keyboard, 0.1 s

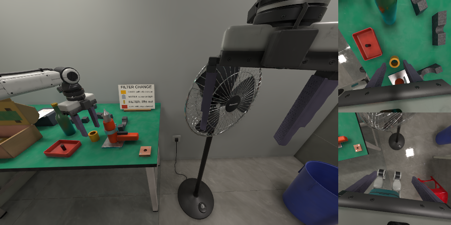R 142 143 178, 0 100 0, 95 0 -32, 128. L -386 355 438, 0 100 0, 24 0 97, 62. Base. Camera 421, 0 51 86, 100 0 0

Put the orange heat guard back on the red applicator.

L> f12 x6
